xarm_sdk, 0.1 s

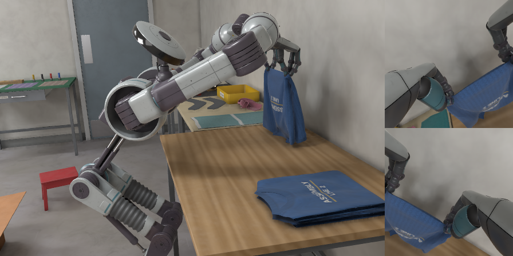R 708 185 354, 9 4 -100, 93 35 10, 0, tips 22 45 154, 30 62 155, 9 62 155. L 635 378 352, 9 3 -100, -93 -34 -9, 0, tips 22 -47 153, 30 -64 155, 7 -62 153. Base. Camera 540 -1544 608, -16 95 -28, 99 15 -5
right.set_servo_cartesian([708.1, 185.3, 354.2, 174.4, -0.4, 110.4])
right.set_gripper_position(0)
right.move_thumb(21.6, 45.0, 154.2)
right.move_index(29.7, 62.3, 154.8)
right.move_middle(9.1, 61.5, 154.6)
left.set_servo_cartesian([634.6, 377.5, 351.9, -174.7, 0.0, -69.8])
left.set_gripper_position(0)
left.move_thumb(21.7, -46.5, 153.1)
left.move_index(29.8, -64.3, 154.8)
left.move_middle(7.1, -62.1, 152.9)
base.move(0.0, 0.0, 0.0)

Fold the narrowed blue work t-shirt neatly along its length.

right.set_servo_cartesian([686.3, 177.8, 352.2, 174.5, -0.4, 110.4])
right.move_thumb(25.8, 85.2, 136.1)
right.move_index(28.2, 36.2, 142.3)
right.move_middle(6.9, 50.1, 148.1)
left.set_servo_cartesian([612.8, 370.0, 350.9, -174.7, 0.0, -69.8])
left.move_thumb(26.1, -82.3, 136.6)
left.move_index(28.1, -40.3, 142.8)
left.move_middle(6.9, -53.6, 148.2)
base.move(0.1, -0.2, 0.0)
